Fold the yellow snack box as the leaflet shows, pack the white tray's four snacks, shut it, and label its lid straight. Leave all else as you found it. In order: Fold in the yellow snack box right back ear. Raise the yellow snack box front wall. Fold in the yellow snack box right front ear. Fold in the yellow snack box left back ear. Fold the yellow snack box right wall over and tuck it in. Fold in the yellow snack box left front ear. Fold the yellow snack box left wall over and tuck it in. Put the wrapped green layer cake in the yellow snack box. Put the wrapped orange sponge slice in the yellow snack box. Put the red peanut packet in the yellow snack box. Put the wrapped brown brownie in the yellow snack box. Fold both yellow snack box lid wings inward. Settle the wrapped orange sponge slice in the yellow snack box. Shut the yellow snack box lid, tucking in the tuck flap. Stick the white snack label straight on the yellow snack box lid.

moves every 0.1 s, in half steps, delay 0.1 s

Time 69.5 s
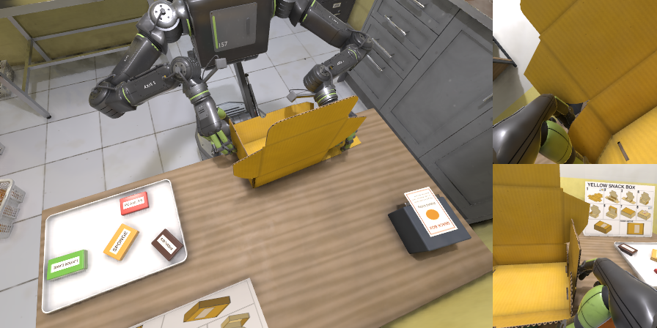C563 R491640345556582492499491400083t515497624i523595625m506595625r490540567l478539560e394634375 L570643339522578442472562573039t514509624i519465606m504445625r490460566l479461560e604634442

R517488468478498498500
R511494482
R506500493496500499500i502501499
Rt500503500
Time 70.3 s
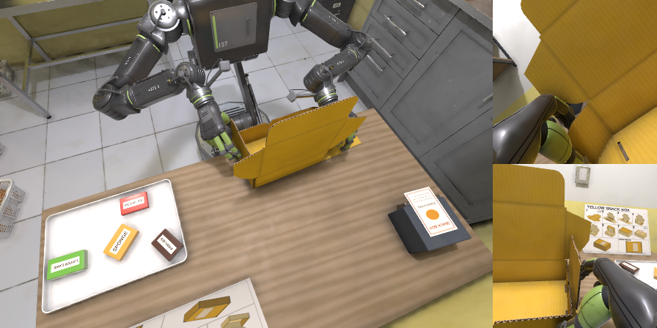C563 R494637338558578478499473404085t515496624i524597625m506595625r490540567l478539560e395636375 L570643339522578442472562573039t514509624i519465606m504445625r490460566l479461560e604634442

R506490500470494512500t500504501i500499500
R508490500474490520500t500505501
R515494500480488526500
R516496501486488529500i501499500e516478482
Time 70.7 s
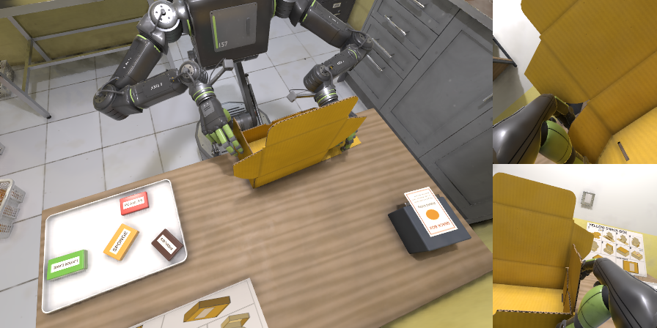C563 R495634338551577462509451413084t516496624i524597625m506595625r490540567l478539560e396635374 L570643339522578442472562573039t514509624i519465606m504445625r490460566l479461560e604634442

R518496501487488530500t499505500e520474481
R518498501487486530500t498505500
R520502502489484530500i502499501
R522504504490480528500t497504500i503498501
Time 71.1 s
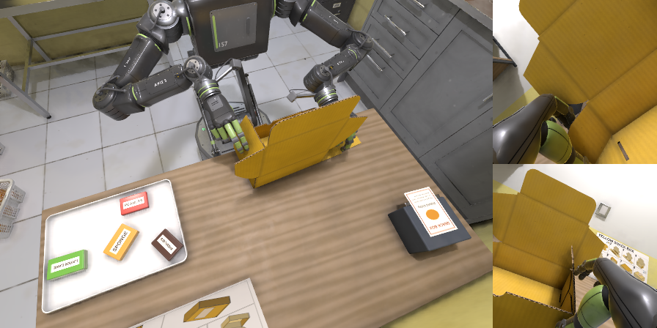C563 R497633339538583459525448419083t517498624i522597625m506595625r490540567l478539560e399631371 L570643339522578442472562573039t514509624i519465606m504445625r490460566l479461560e604634442

R522504504493474525500t497504501
R520506504496470520500t497504501
R518508503502466515500t498504501i503497501
R515510500509470513500
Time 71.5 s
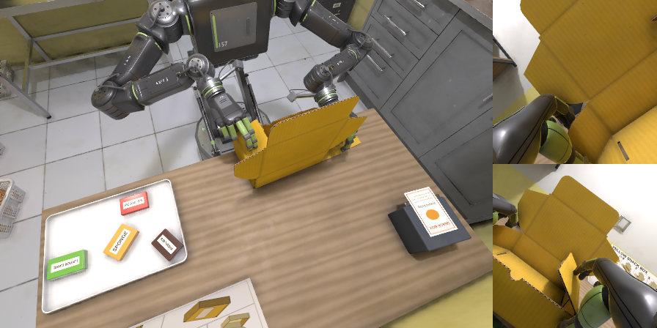C563 R500634340530587461551451429083t514498624i524597625m506595625r490540567l478539560e399627370 L570643339522578442472562573039t514509624i519465606m504445625r490460566l479461560e604634442

R514512496517480515500
R513514491523488521500t500504500i501498500
R512516489526494524500t501503500
R510518488526498526500
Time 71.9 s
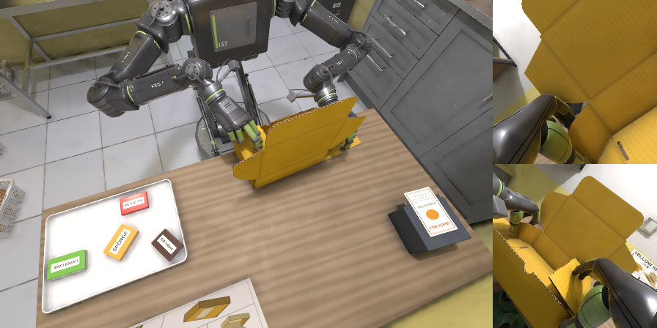C563 R502637340523595477566467432082t513498624i525594626m506595625r490540567l478539560e403623367 L570643339522578441472562573039t514509624i519465606m504445625r490460566l479461560e604634442

R508518488526500526500i499501500e536472481
R506520487526502526500t501503501m500501501
R504520487528504527500t501503501i498502500
R501518488521502521500m500500501
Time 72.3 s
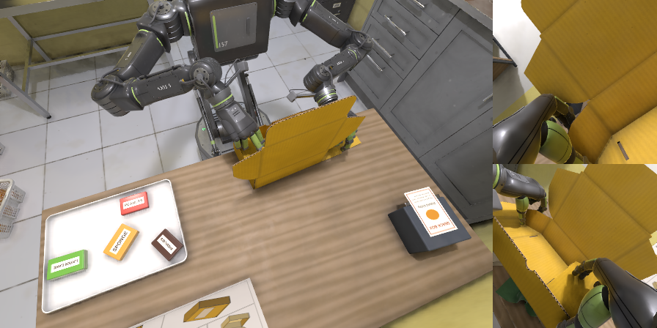C563 R502639340507599493569490429082t515498624i525595626m506596625r490540567l478539560e409618364 L570643339522578441472562573038t514508624i519465606m504445625r490460566l479461560e604634442

R500514492511502512500
Rt500503500i500502499
Rt499506501i500499500m499497500r500500499l501500499
Rt500511501i500496501m499494500r500500497l501500497
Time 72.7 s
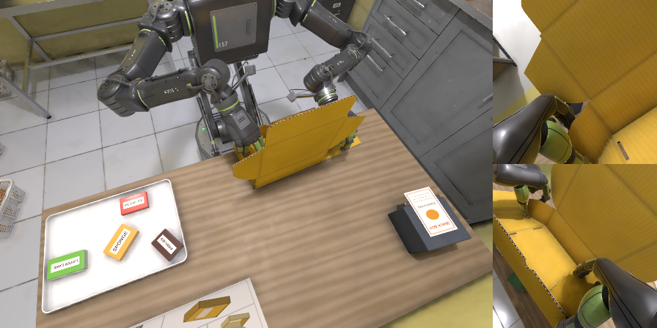C563 R502641339498600502569503428084t516498625i523597626m507598625r490540567l478539560e414616363 L570643339522578442472562573038t514508624i519465606m504445625r490460566l479461560e604634442

R494508500501494502500t500509501i500496501m499495500r500500498l500500498
R481510507503480505500t499504501i500501500m499497500
R475510507503468505500t499495500i500505499m499501500r500500501l500500502
R477510500500464506500t499491499m499502500r500500502
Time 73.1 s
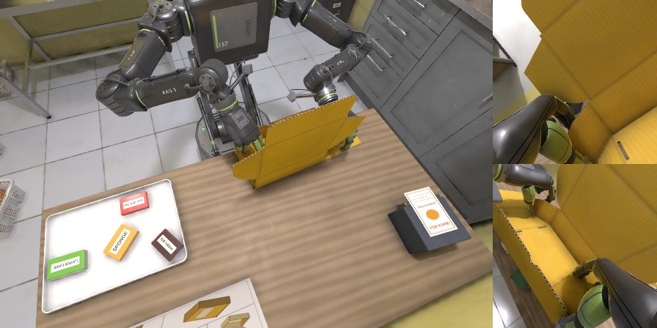C563 R501641340497600502574504433077t516504625i523594626m507597625r490540564l479539557e412617363 L570643339522578441472562573038t514508624i519465606m504445625r490460566l479461560e604634442

R483508493496464505500
R486508492495464505500m499499501
R486508490492464506500i500501500
R489508488490466506500m500496501
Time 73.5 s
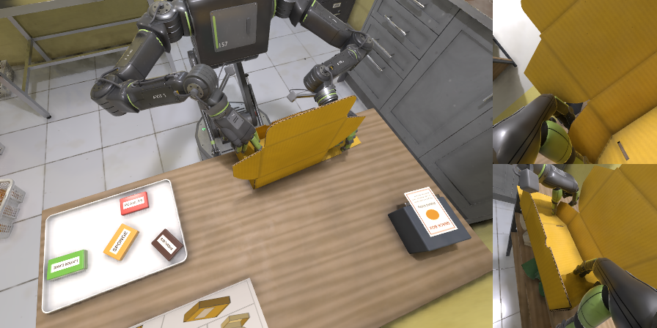C563 R497642340494600498590505456090t515495624i523598625m506602625r490540566l479539559e408618365 L570643339522578442472562573038t514508624i519465606m504445625r490460566l479461560e604634442

R493506490493474504500m500495501
R495506495497488503500m500494501
hold
Rm500493501
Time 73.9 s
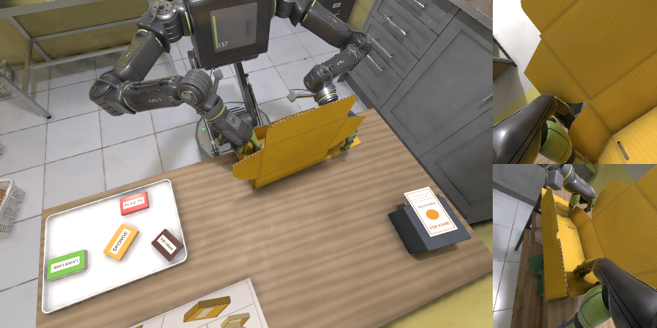C563 R495643339493599491596505474091t515495624i524599625m506602625r490540566l479539559e406619365 L570643339522578442472562573038t514508624i519465606m504445625r490460566l479461560e604634442

Rm500493501
R500504492498492501500t500505500i500495500m500499500
R500504485493478502500
R501504482491468502500t500505500i500496500m500501500
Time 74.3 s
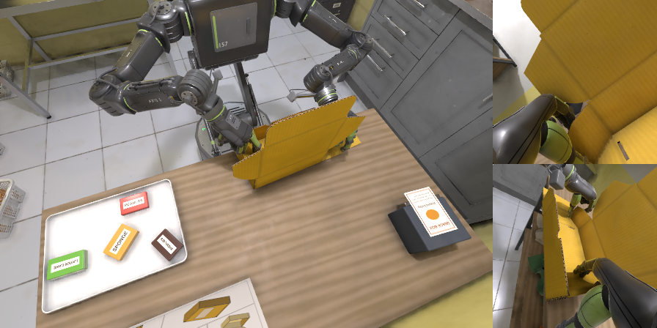C563 R495643338493599488598505479086t515498625i523596626m507601625r490540566l479539559e406619365 L570643339522578442472562573038t514508624i519465606m504445625r490460566l479461560e604634442

R503504482491464504500t500505500i500496500
R502504484491466504500t500505500i500501500
R504504485489468503500t500505500i500501500
R504506485488468505500t500505500
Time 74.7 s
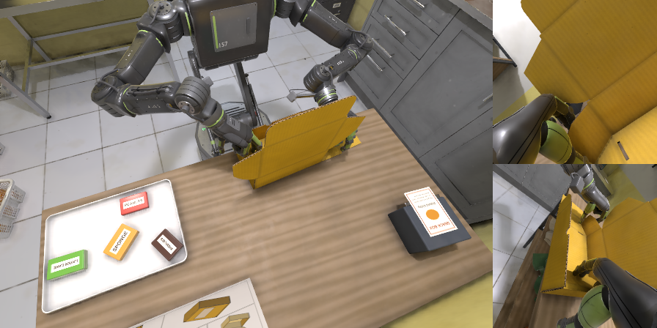C563 R495643335495598481600505502080t515503624i524595625m507602625r490540566l479539559e407620365 L570643339522578442472562573038t514508624i519465606m504445625r490460566l479461560e604634442

R506504487488466505500t500504500
R506504487488466505500t500504500e512492495
R505504489488468507500t500504500
R507504491490478506500
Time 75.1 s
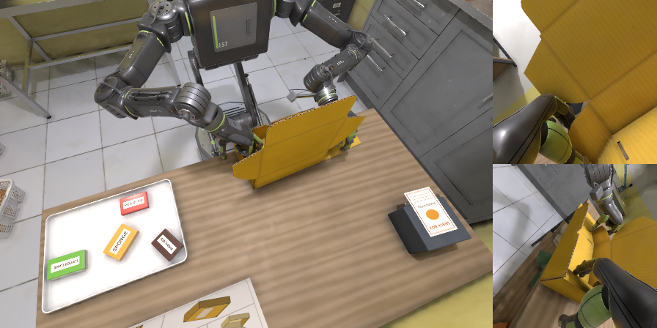C563 R495644332499596471596509526076t515508624i524597625m507602625r490540566l479539559e410619364 L570643339522578442472562573038t514508624i519465606m504445625r490460566l479461560e604634442

R508506494495490503500t500503500
Rt499503500
R507504498t499503500
R507504498t500503500
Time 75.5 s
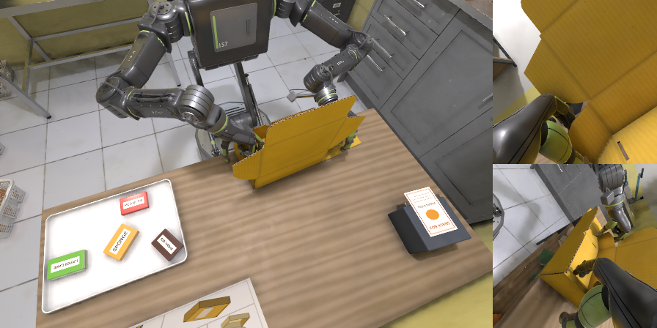C563 R496644332500594466592513536073t515512624i524597625m507602625r490540566l479539559e411619364 L570643339522578442472562573038t514508624i519465606m504445625r490460566l479461560e604634442

R507506498
R507506498t500502500
R507506498i500497501m500498501
R505504497t500504500i500495501m500496501r500500498l500500499
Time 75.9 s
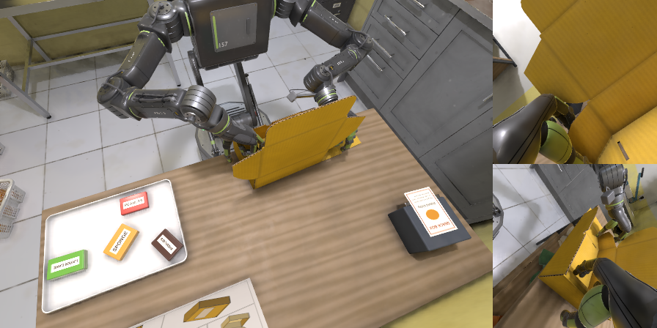C563 R498645332500594466593513536070t515515625i524597625m507602625r490540566l479539559e412619363 L570643339522578442472562573038t514508624i519465606m504445625r490460566l479461560e604634442

Rm500496500l500500498
R501502496502500501500t500504499i500496500r500500498
R501502496502498499500t500503499i500496500m500498499r500501498
Rt500503499i500495500m500498500
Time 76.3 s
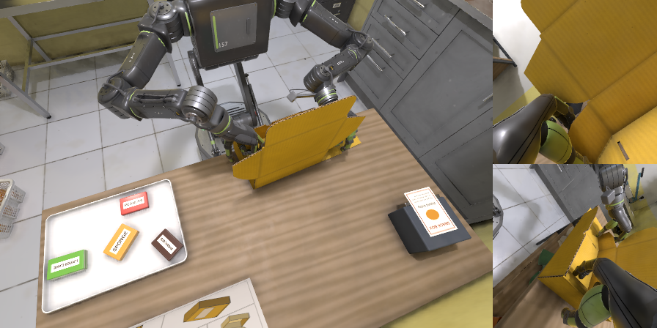C563 R498645332500594467592512536062t515519624i524594626m506598626r490540564l478539558e412619363 L570643339522578442472562573038t514508624i518465606m504445625r490460566l479461560e604634442

R499502496t500503500i500494500m500497500
R499502496500500500500m500497500
R499502496501500498500t500502500i500494500
Rt500503500i500494501m500497500
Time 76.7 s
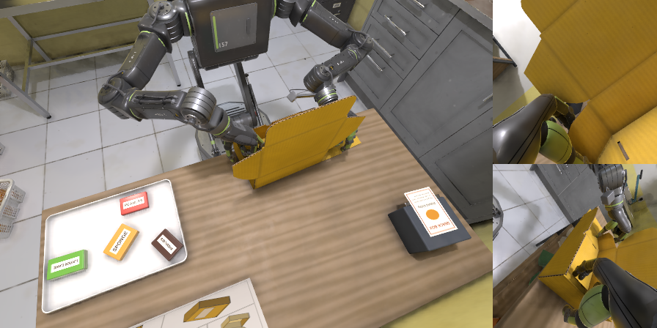C563 R498645332501594467592512537057t515522624i524592625m506595625r490541563l478539557e412620363 L570643339522578442472562573038t514508624i518465606m504445625r490460566l479461560e604634442

Ri500493501
R499500496m500498500
R499502496501500498500t500502500m500498500
Ri499494500
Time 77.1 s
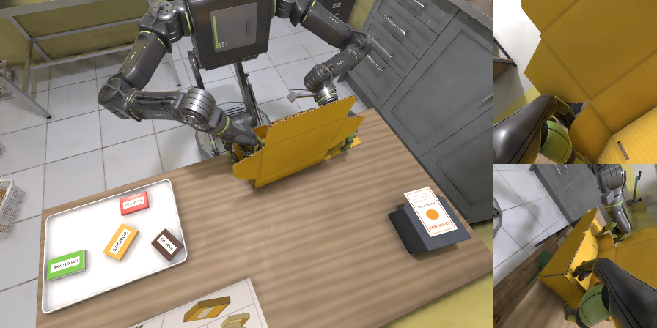C563 R498645332502594467592511537052t515524624i524590626m506592625r490541563l478539557e412620364 L570643339522578442472562573038t514508624i518465606m504445625r490460566l479461560e604634442

R497502495
R497500495502498501500t500502500i499494500m500499500
R499500496502498499500i500494500m500498500
R499500496i500494500
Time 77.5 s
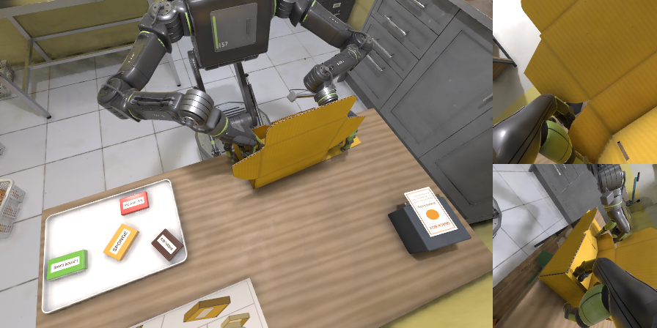C563 R498645332503595468592509538048t515526624i523589626m506590625r490541563l478539557e411621364 L570643339522578442472562573038t514508624i518465606m504445625r490460566l479461560e604634442

Rt500502500i500494500m500498500
R499502496i500493500
R499502496501500498500m500498500
Rt500502500i500493500
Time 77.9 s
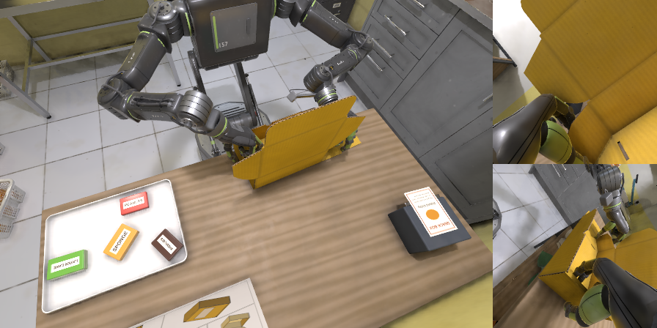C563 R497645331504595468592509538045t515528624i524587626m506589625r490541563l478539557e411621364 L570643339522578442472562573038t514508624i518465606m504445625r490460566l479461560e604634442

R497500495m500498500
Ri499493500
R499502496502500499500t500502499m500498499
Ri499493499
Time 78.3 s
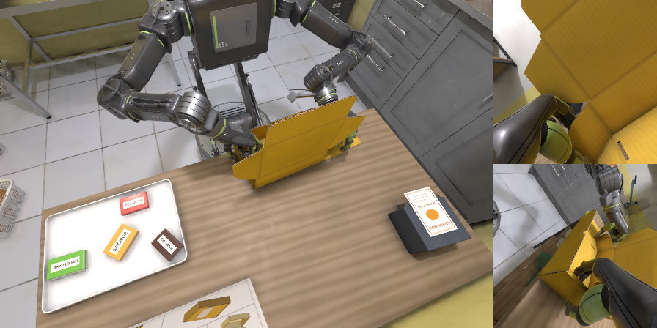C563 R497645331505595468592508538041t515530624i524586626m506587625r490541563l478539557e410621364 L570643339522578442472562573038t514508624i518465606m504445625r490460566l479461560e604634442

Rm500499500
Ri500494500
Rt500501500m500499500
Rm500499500
